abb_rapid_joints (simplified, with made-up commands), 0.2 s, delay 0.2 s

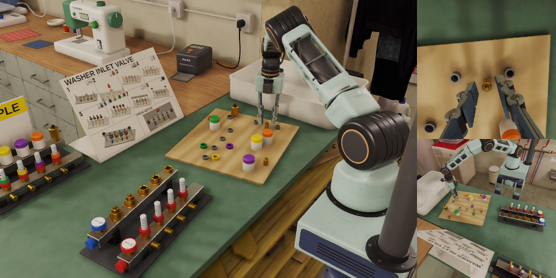R joints 23 62 -32 67 32 60 11, 515 -402 48, -1 0 -100, -93 -37 1, 32. Torso joints 438. Base. Camera -152 758 765, 54 -66 -52, -78 -63 -1
MoveAbsJ [22.9,61.6,-31.8,66.9,31.9,60.0,11.3], v10, fine, tool0;
g_MoveTo 31.6;
Set_torso [437.6];
Set_base [0.0,0.0,0.0];

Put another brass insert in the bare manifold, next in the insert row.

MoveAbsJ [22.8,61.5,-31.7,67.0,31.9,59.9,11.3], v10, fine, tool0;
g_MoveTo 0.0;
